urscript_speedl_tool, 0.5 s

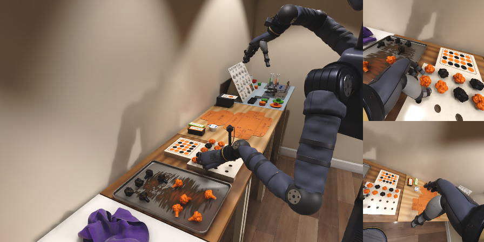R 330 197 1118, 0 100 0, -66 0 75, 96, tips 15 -12 123, 21 106 124, 4 106 125, -13 107 122, -28 104 102. L 114 627 982, -10 76 64, 99 0 15, 28, tips 15 -17 124, 15 -76 125, 6 -44 65, -10 -42 57, -22 -41 51. Base. Camera 673, 0 40 92, 100 -1 0

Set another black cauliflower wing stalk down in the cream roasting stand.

speedl(in_tool([0.000, 0.000, 0.000, 0.00, 0.00, 0.00]), a=5) # right
rq_move(0) # right
set_thumb([0.000, 0.000, 0.000]) # right
set_index([0.000, 0.000, 0.000]) # right
set_middle([0.000, 0.000, 0.000]) # right
set_ring([0.000, 0.000, 0.000]) # right
set_little([0.000, 0.000, 0.000]) # right
speedl(in_tool([0.045, -0.081, -0.087, 0.13, -0.41, -0.33]), a=5) # left
rq_move(175) # left
set_thumb([0.000, 0.002, 0.000]) # left
set_index([0.000, -0.003, 0.000]) # left
set_middle([0.000, 0.000, 0.008]) # left
set_ring([0.000, 0.002, 0.011]) # left
set_little([0.002, 0.004, 0.007]) # left
set_base([0.000, 0.000, 0.000])
